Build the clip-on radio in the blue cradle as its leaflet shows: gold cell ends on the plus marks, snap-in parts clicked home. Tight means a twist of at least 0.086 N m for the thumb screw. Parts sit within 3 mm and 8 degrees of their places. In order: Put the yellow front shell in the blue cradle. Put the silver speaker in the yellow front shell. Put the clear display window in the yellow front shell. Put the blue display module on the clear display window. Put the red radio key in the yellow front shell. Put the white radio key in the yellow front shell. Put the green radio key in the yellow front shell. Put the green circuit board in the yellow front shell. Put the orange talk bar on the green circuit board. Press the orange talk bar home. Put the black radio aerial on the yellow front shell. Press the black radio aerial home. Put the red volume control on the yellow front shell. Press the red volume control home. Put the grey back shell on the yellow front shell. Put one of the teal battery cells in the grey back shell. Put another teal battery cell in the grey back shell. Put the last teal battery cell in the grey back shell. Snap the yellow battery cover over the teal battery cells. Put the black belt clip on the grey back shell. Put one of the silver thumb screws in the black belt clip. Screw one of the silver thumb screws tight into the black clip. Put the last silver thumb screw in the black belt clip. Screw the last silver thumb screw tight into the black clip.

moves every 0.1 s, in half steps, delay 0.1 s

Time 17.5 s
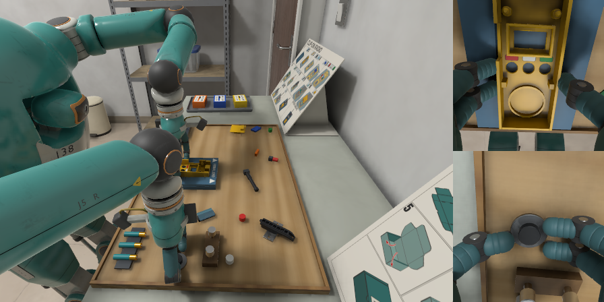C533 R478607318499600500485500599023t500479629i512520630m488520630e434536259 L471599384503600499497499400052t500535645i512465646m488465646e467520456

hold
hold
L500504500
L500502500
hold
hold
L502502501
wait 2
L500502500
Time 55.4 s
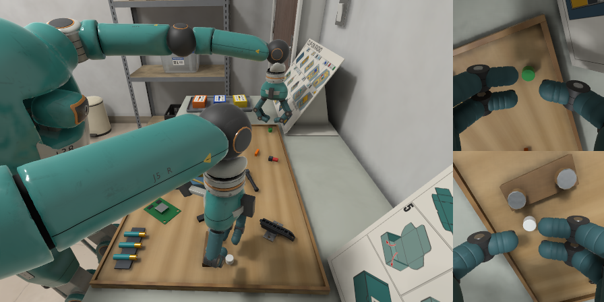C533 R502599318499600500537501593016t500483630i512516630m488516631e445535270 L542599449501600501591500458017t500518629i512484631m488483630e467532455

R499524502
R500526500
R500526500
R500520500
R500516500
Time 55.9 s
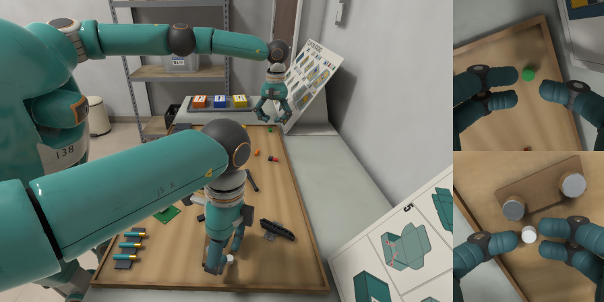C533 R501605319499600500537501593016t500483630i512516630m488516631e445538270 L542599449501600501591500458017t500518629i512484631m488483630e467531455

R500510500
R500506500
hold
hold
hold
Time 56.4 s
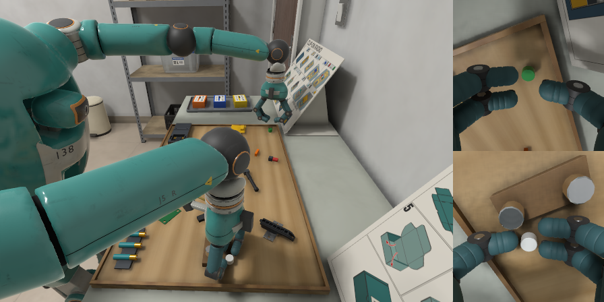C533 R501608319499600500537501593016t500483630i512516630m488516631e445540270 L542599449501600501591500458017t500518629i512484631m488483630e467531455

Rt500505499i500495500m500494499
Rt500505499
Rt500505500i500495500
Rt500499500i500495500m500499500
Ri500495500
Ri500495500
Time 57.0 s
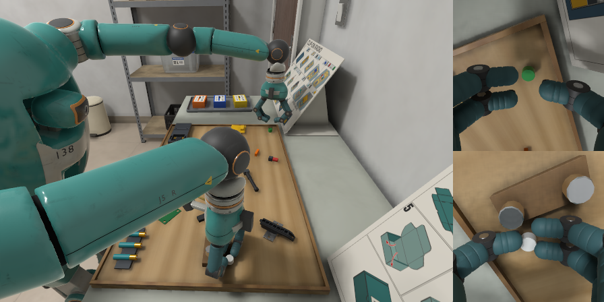C533 R501608319499600500537501593008t500486630i512511630m488512631e445540270 L542599449501600501591500458017t500518629i512484631m488483630e467531455

Ri500495500
Rt500502499i500500499m500498499
Rt500503499i500500499m500497499
hold
hold
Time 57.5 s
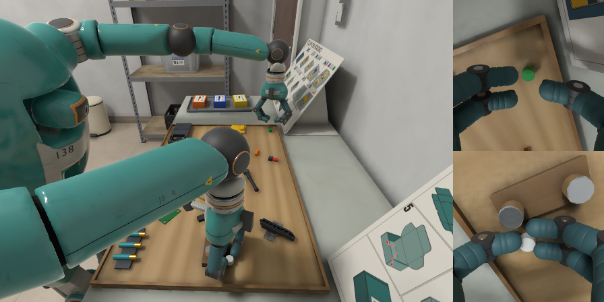C533 R501608319499600500537501593006t500486629i512506630m488512631e445540270 L542599449501600501591500458017t500518629i512484631m488483630e467531455

R500498500 L500510500
R500494500 L500518500
R502484501 L500524500
R502474501 L500524500
R499468502500498500500 L500524500
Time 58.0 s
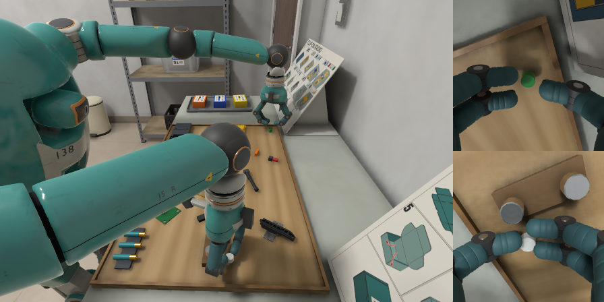C533 R501606319499600500537501593006t500486629i512506630m488512631e445539270 L542602449501600501591500458017t500518629i512484631m488483630e467533455

R493464508500494500500 L500522500
R486468527500480500500 L501516498
R477474552500464500500 L500510500
R463486579500446500500 L500506500
R453494599500432500500e527498535
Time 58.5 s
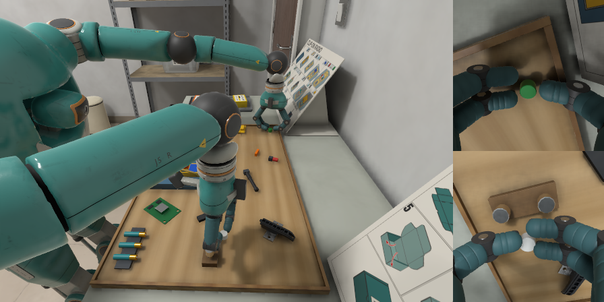C533 R498597327500600500518500598006t500486629i512506630m488512631e446536271 L542607449501600501591500458017t500518629i512484631m488483630e468537453

R449498606499426502500
R448498608499424502500
R447500610500424500500
R449502610502424501500
R449500610502424501500
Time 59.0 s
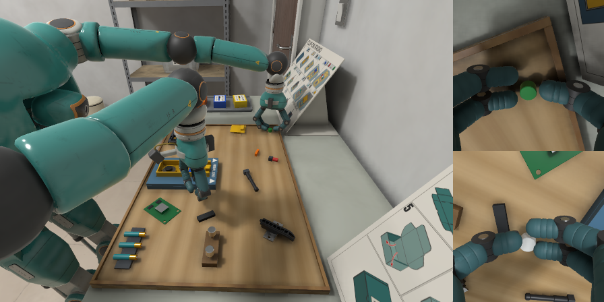C533 R483597356500600500450500586006t500486629i512506630m488512631e455537284 L542607449501600501591500458017t500518629i512484631m488483630e468537452

R449500606502424501500
R453500597500432500500e527498579
R462502581500444500500e521496571
R476502553500464500500
R486506525500482500500
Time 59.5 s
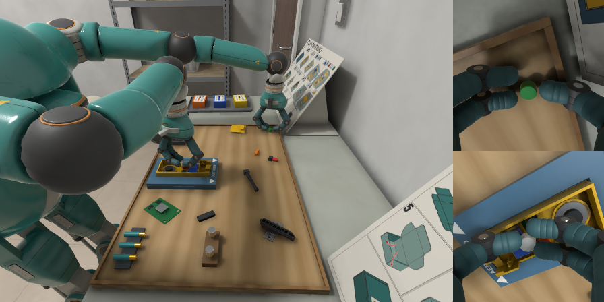C533 R471597381499600500409500542006t500486629i512506630m488512631e463538304 L542607449501600501591500458017t500518629i512484631m488483630e468537452

R496504507502492501500
R499502502
hold
hold
R501506498
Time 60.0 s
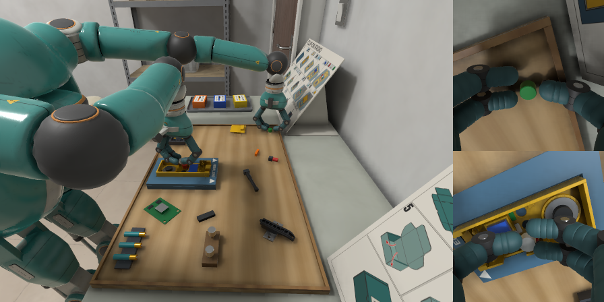C533 R470597383499600500407499537006t500486629i512506630m488512631e463538307 L542607449501600501591500458017t500518629i512484631m488483630e468537453

R501512498
R501516498
R500516500
R500514500
R500512500
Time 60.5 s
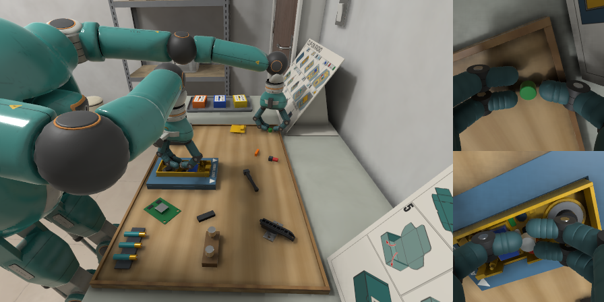C533 R470601382499600500407499537006t500486629i512506630m488512631e463540307 L542607449501600501591500458017t500518629i512484631m488483630e468537453

R500510500
R500508500
hold
hold
hold
Rt500501500m500499500 Lt500495500i500505500m500504500
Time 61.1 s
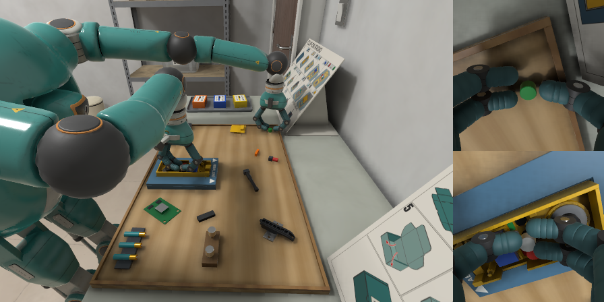C533 R470603382499600500407499537006t500486629i512506630m488512631e463541307 L542607449501600501591500458017t500518629i512484631m488483630e468537453

Rt500500501m500499500
Rt500498500i500502500m500502500 Li500505500m500505500
Rt500497500i500503500m500503500 Lt500496500i500505500m500505500
Rt500495499i500505500m500505500 Lt500502500i500505500m500499500
Rt500498500i500508501m500503500 Li500505500m500499500
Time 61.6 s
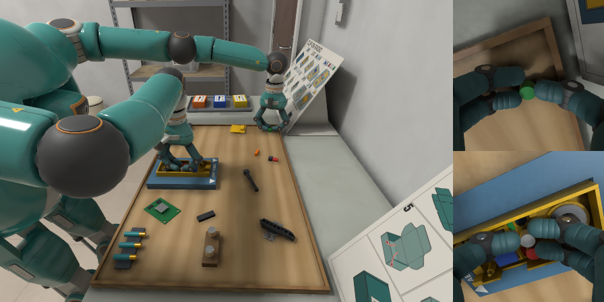C533 R470603382499600500407499537010t500484630i512508630m488513631e463541307 L542607449501600501591500458008t500513630i512490631m488487631e468537453

Li500505500
Lt500498499i500500499m500503499
R500496500t500501500 Lt500497499i500499499
R500492500i500501500 Lt500496499i500499499
R500484500
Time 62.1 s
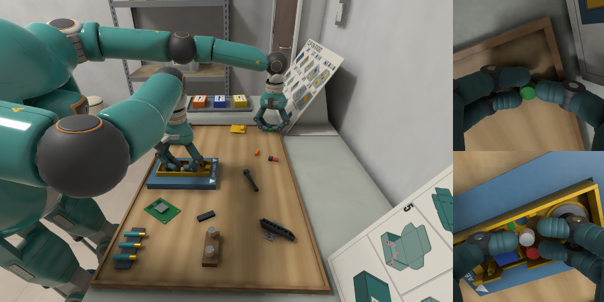C533 R470602382499600500407499537016t500483629i512515631m488516631e463541307 L542607449501600501591500458007t500514629i512493630m488487630e468537453

R500474500 Lt500498499
R500472500 Lm500503499
R500478500
R500488500
hold
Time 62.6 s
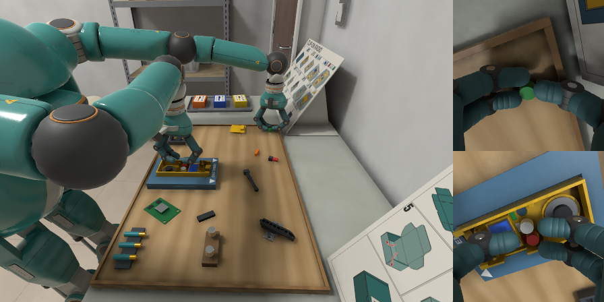C533 R470596382499600500407499537016t500483629i512516631m488516631e463538307 L542607449501600501591500458006t500513629i512493630m488487631e468537453

hold
hold
R500496492500506500500t500494500i500506500m500506500 L500498500
R502490480500518500500 L501494498
R501474452500542500500 L496482493
R498460429500564500500 L485472485
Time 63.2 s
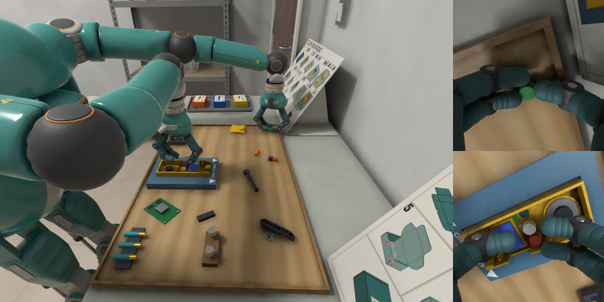C533 R471595380499600500409499542023t500479629i512519631m488519631e463537305 L542607449501600501591500458006t500513629i512493630m488487631e468536453

R498456420500572500500 L470468473502500501500
R497462422499570502500 L458470459
R500466421499572502500e468472430 L448474450
R501474411498582501500e460472422 L431476436
R500482400498590499500e447478416 L416482422e486460535
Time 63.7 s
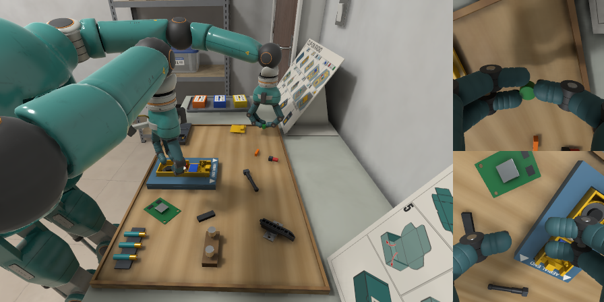C533 R470586362499600501446499584027t500477629i512521631m488522631e456531286 L535600442501600502591500458006t500513629i512493630m488487631e465527466

R498492391500598500500e436484411 L407492411e490466520
R498496391500598500500e429480415 L406494408
R498502399499590502500 L405502410
R500500415499578502500 L407500411
R500500444500552500500 L405502410
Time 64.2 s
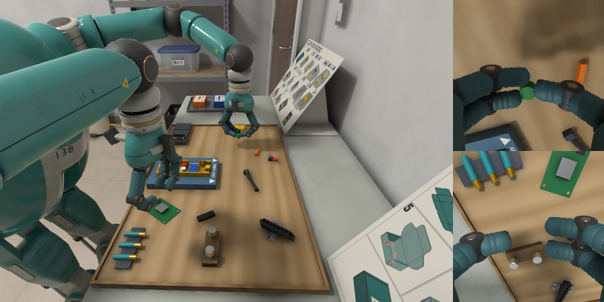C533 R471582334500600500529500596028t500477629i512522631m488522631e439526264 L512597419501600502591500458006t500513629i512493630m488487631e462519471

R500500471500526500500 L407502411
R501500490500512500500 L407500411
L409500413
R500500500498500499500 L415500419
R500500500 L430500432
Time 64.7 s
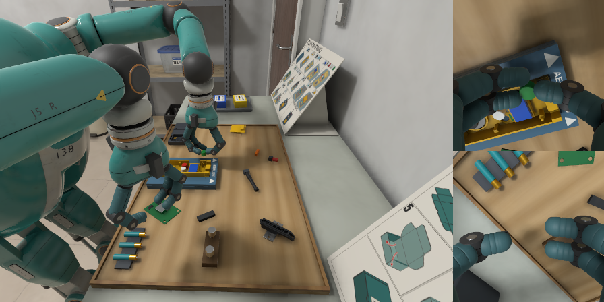C533 R471582324499600501560500580028t500477629i512522631m488522631e433525258 L484597392501600501591500458006t500513629i512493630m488487631e465517460

L453502455
L476504476
hold
hold
L500500500
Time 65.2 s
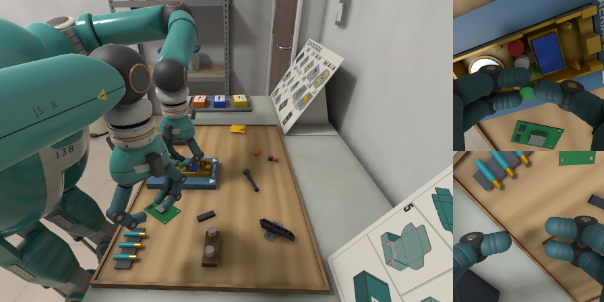C533 R471582324499600500560501580028t500477629i512522631m488522631e433525259 L473598381501600501591500458006t500513629i512493630m488487631e467517452

hold
hold
L500506500
L500510500
L500514500e501500496
L500514500
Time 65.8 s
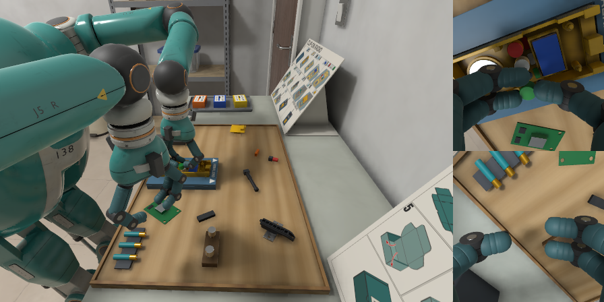C533 R471582324499600500560501580028t500477629i512522631m488522631e434525259 L473599381500600501591500458006t500513629i512493630m488487631e467518452

L500514500
L500512500
L500510500
L500506500
hold
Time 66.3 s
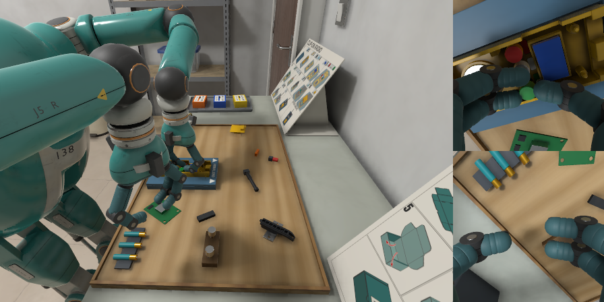C533 R471582324499600500560501580028t500477629i512522631m488522631e434525259 L473602381500600501591500458006t500513629i512493630m488487631e468519451

hold
Lt500499500m500502499
Lt500500501m500501500
Lt500502500i500498500m500498500
Lt500503500i500497500m500497500
Lt500505500i500495500m500496500
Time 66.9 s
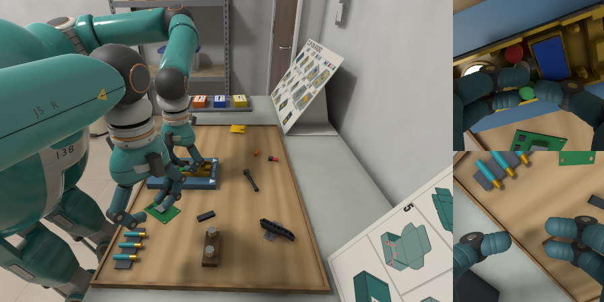C533 R471582324499600500560501580028t500477629i512522631m488522631e434525259 L473602381501600500591500458007t500513629i512492630m488486631e468519451

hold
Lt500504501m500497500
Lt500504501
L500500500m500498500
L500494500t500503502
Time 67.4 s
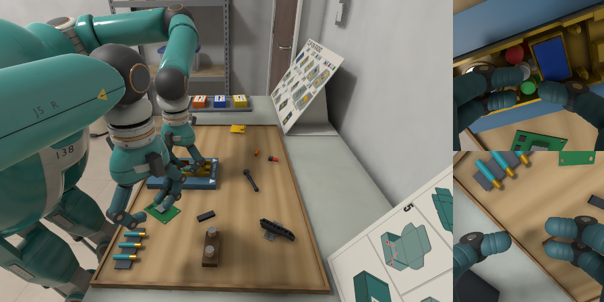C533 R471582324499600500560501580028t500477629i512522631m488522631e434525259 L473602381500600500591500458014t500517628i512488630m488483631e468519451

L501484498m500501500
L500472500t500500501i500497500
L500470500t500498500m500502500
L500480500
L500490500i500498501
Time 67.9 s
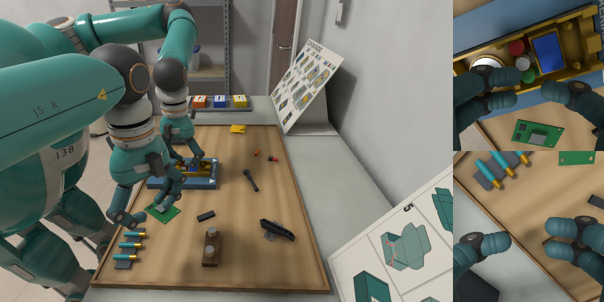C533 R471582324499600500560501580028t500477629i512522631m488522631e434525259 L473597381501600500591500458017t500518630i512486630m488483631e467516452

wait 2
L500500500
hold
R499502504 L503498503t500499500i500501500m500501500
R497504510 L508496509t500498499i500502499m500502499
R494516529 L522486523t500499500i500501500m500501500
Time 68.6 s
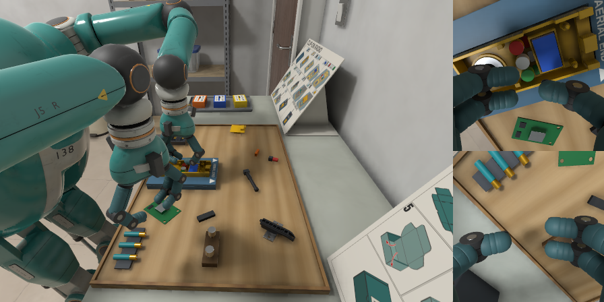C533 R470583324499600500560501580028t500477629i512522631m488522631e434525259 L474596382500600501591500458016t500517629i512485631m488484631e467516452

R488530557 L543474546t500498499i500502499m500502499
R481544580 L562464568500498500500
R479554596 L576458582t500500501i500501500m500501500
R478556591e555542562 L583458588500498500500t500499500i500501500m500501500
R484550570e541534553 L584462591500498500500
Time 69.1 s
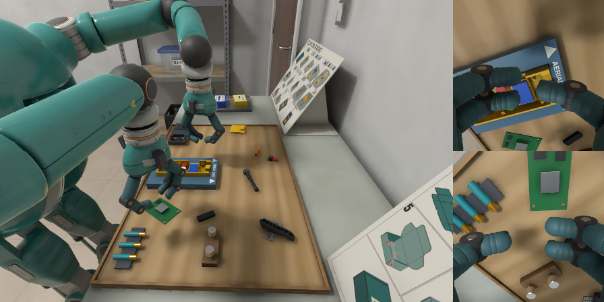C533 R466593343499600500560501580028t500477629i512522631m488522631e445533269 L488587398500600500591500459012t500515629i512487630m488486630e464513464

R490536543502500501500 L582474590
R494522519 L585486589501498498500t500500501i500500501
R499508504 L583496588501496498500t500500501
L585498589e497506512
L579500585502498501500
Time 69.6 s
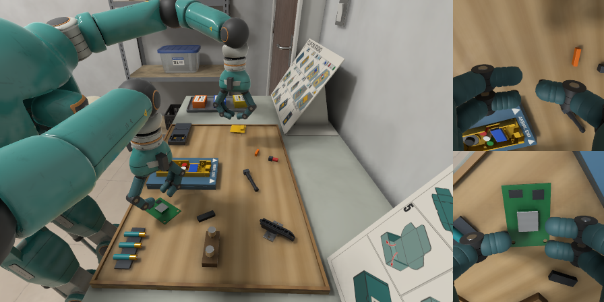C533 R464600351499600500560500580028t500477629i512522631m488522631e450539277 L511582423500600500592500462011t500515630i512487631m488486630e459513475

R500500500 L569498572
L549502554501498498500
L530500532
L515500515
hold
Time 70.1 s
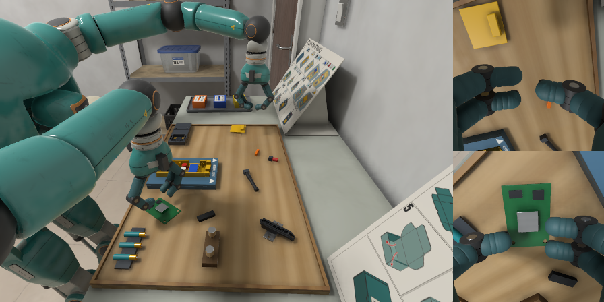C533 R464600351499600500560500580028t500477629i512522631m488522631e450539277 L525582438500600501593500463011t500515630i512487631m488486630e460515475

hold
hold
hold
R500510500
R500518500
R500524500
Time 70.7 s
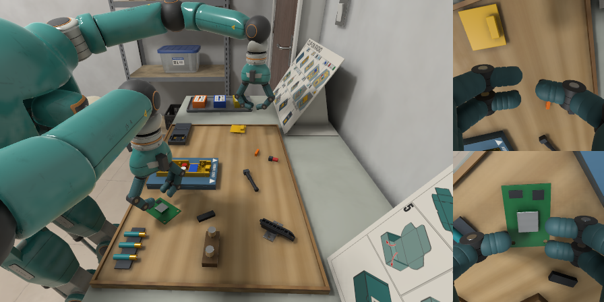C533 R464600351499600500560500580028t500477629i512522631m488522631e450539277 L525582438501600501593500463011t500515630i512487631m488486630e460515474

R502524501
R500524500
R500522500
R500516500
R500510500
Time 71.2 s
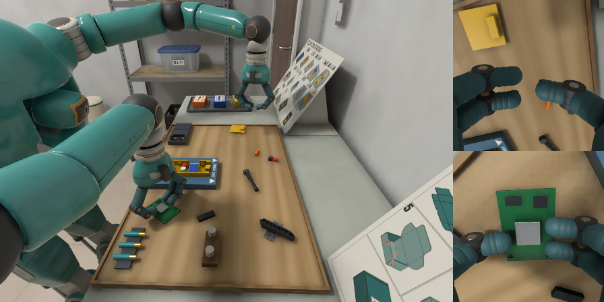C533 R464607351499600500560500580028t500477629i512522631m488522631e450543277 L525582438501600501593500463011t500515630i512487631m488486630e460515474

R500506500
hold
hold
hold
Rt500507500i500495500m500494500
hold
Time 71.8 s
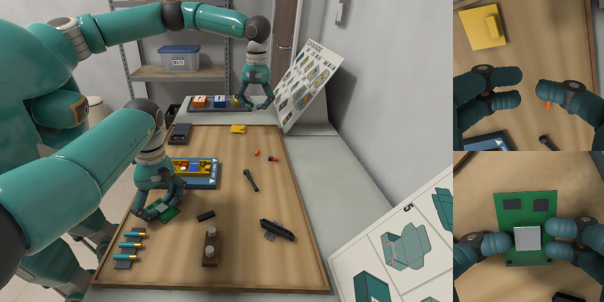C533 R464609351499600500560500580027t500477629i512521631m488521631e450544277 L525582438501600501593500463011t500515630i512487631m488486630e460515474

Ri500495500
Rt500498500i500498500m500499499
Rt500500499i500499499m500498499
Rt500501498i500498498m500497498
Rt500503499i500498499
hold
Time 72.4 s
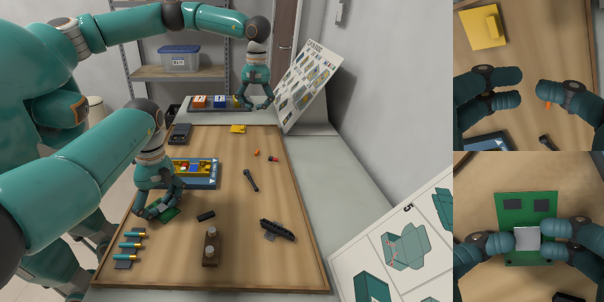C533 R464608351499600500560500580019t500481629i512517630m488517631e450544277 L525582438501600501593500463011t500515630i512487631m488486630e460515474

hold
R500498500
R502494501t500502499
R504482507500496500500
R507472519500490500500
R516462544500476500500
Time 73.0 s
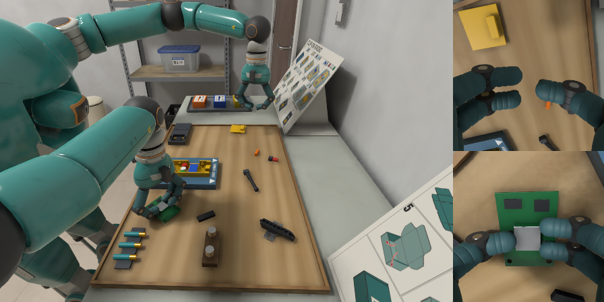C533 R464607352499600500559500581019t500481629i512517631m488517630e450543278 L525582438501600501593500463011t500515630i512487631m488486630e460515474

R527458572500462500500
R537464594498450501500
R540474605498442501500
R536486598500446500500
R531494580500456500500e522488581
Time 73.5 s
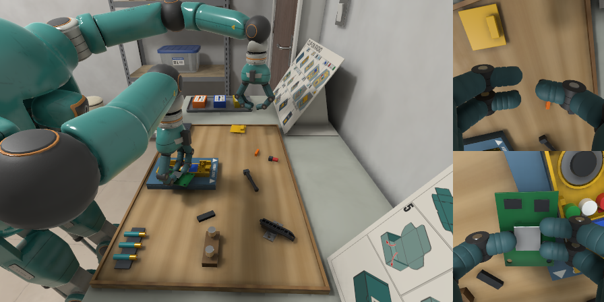C533 R472598371498600499525502597019t500481629i512517631m488517630e461539298 L525582438501600501593500463011t500515630i512487631m488486630e460515474

R521498550500472500500
R511500526501486498500
R504502509502494499500
hold
hold
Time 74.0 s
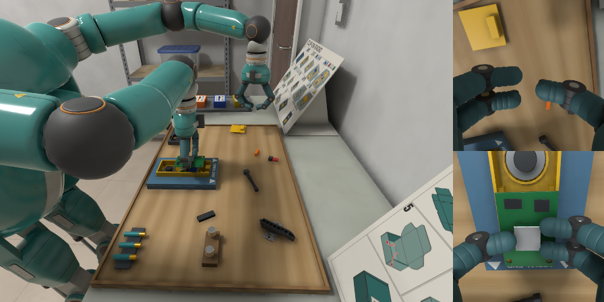C533 R476597384499600499501501600019t500481629i512517631m488517630e464538311 L525582438501600501593500463011t500515630i512487631m488486630e460515474

R500506500498500501500
R498514499
R498516499498500501500
R501512498
hold
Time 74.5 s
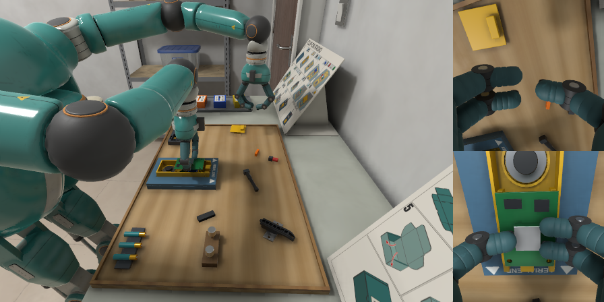C533 R476599384498600497501503600019t500481629i512517631m488517630e464539311 L525582438501600501593500463011t500515630i512487631m488486630e460515474

hold
hold
R500504500
R500508500
R500508500
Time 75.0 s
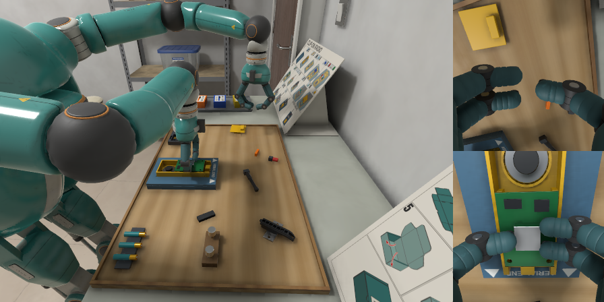C533 R476601384498600497501503600019t500481629i512517631m488517630e464539311 L525582438501600501593500463011t500515630i512487631m488486630e460515474

R500504500
R500502500t500503498i500498499m500498500
hold
hold
hold
